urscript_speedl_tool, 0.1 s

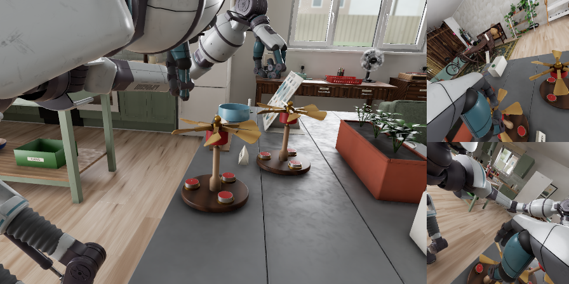R -68 92 616, -2 99 11, -25 -11 96, 59, tips 21 18 153, 34 97 154, 9 98 155. L 178 102 912, 0 100 0, -61 0 79, 3, tips 24 -41 134, 27 -75 135, 9 -54 93. Base. Camera 406, 1 34 94, 100 -3 0

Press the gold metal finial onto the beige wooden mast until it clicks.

speedl(in_tool([0.015, -0.008, -0.007, 0.00, 0.00, 0.00]), a=5) # right
rq_move(127) # right
set_thumb([0.000, 0.000, 0.000]) # right
set_index([0.000, 0.000, 0.000]) # right
set_middle([0.000, 0.000, 0.000]) # right
speedl(in_tool([0.000, 0.000, 0.000, 0.00, 0.00, 0.00]), a=5) # left
rq_move(250) # left
set_thumb([0.000, 0.000, 0.000]) # left
set_index([0.000, 0.000, 0.000]) # left
set_middle([0.000, 0.000, 0.000]) # left
set_base([0.000, 0.000, 0.00])
